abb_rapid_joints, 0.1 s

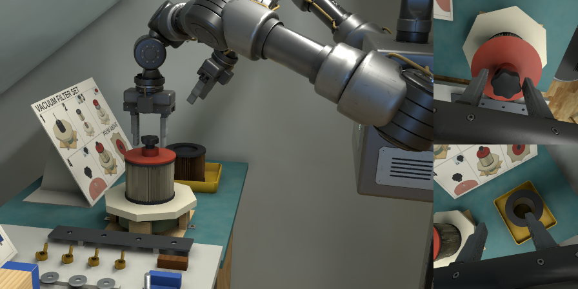R joints 131 31 -120 125 -71 -8 11, 546 -253 275, 53 -11 -84, -19 -98 0, 60. L joints 113 -13 -121 56 -72 39 71, 600 -13 212, 0 0 -100, -100 -3 0, 54. Torso joints 625. Base. Camera 207 1125 575, 19 -94 -29, -98 -21 4
T_ROB_R: MoveAbsJ [130.8,31.0,-119.9,125.3,-71.0,-8.4,10.7], vmax, fine, tool0;
T_ROB_R: g_MoveTo 60.4;
T_ROB_L: MoveAbsJ [113.1,-12.8,-121.0,56.1,-72.1,38.6,70.5], vmax, fine, tool0;
T_ROB_L: g_MoveTo 54.3;
Set_torso [624.5];
Set_base [0.0,0.0,0.0];

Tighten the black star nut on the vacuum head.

T_ROB_L: MoveAbsJ [112.7,-12.9,-120.2,55.1,-73.4,38.0,98.9], vmax, fine, tool0;
